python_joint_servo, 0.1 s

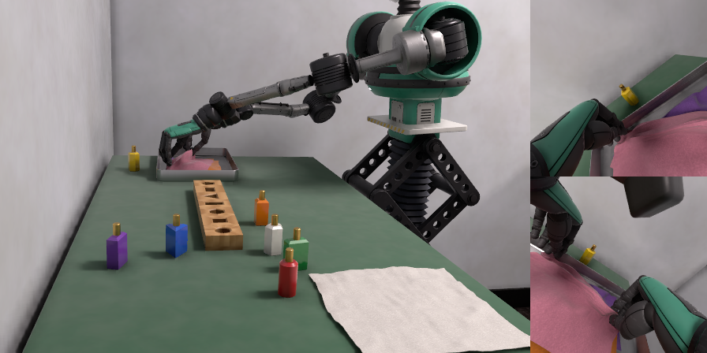R joints 30 28 -33 87 -3 -48 49, 639 -210 42, 38 -2 -93, 92 -12 38, 0, tips 15 33 124, 21 48 125, 3 47 125, -13 47 122, -28 49 109. L joints 76 -6 -98 33 36 -39 70, 703 -45 43, 23 -3 -97, -97 3 -23, 0, tips 14 -55 122, 22 -51 126, 4 -48 126, -13 -47 122, -27 -49 110. Torso joints 288. Base. Camera 738 1426 370, -21 -95 -24, -98 20 5
right.servo_j([0.517, 0.490, -0.576, 1.522, -0.057, -0.832, 0.863])
right.gripper.move(0.000)
right.move_thumb(0.015, 0.033, 0.124)
right.move_index(0.021, 0.048, 0.125)
right.move_middle(0.003, 0.047, 0.125)
right.move_ring(-0.013, 0.047, 0.122)
right.move_little(-0.028, 0.049, 0.109)
left.servo_j([1.332, -0.106, -1.714, 0.576, 0.631, -0.681, 1.216])
left.gripper.move(0.000)
left.move_thumb(0.014, -0.055, 0.122)
left.move_index(0.022, -0.051, 0.126)
left.move_middle(0.004, -0.048, 0.126)
left.move_ring(-0.013, -0.047, 0.122)
left.move_little(-0.027, -0.049, 0.110)
torso.move(0.288)
base.move(0.000, 0.000, 0.000)

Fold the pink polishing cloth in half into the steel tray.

right.servo_j([0.517, 0.491, -0.576, 1.525, -0.056, -0.835, 0.863])
right.move_thumb(0.020, 0.070, 0.106)
right.move_index(0.018, 0.026, 0.114)
right.move_middle(0.005, 0.037, 0.119)
left.servo_j([1.327, -0.027, -1.639, 0.736, 0.517, -0.762, 1.260])
left.move_thumb(0.020, -0.085, 0.103)
left.move_index(0.019, -0.030, 0.115)
left.move_middle(0.006, -0.037, 0.119)
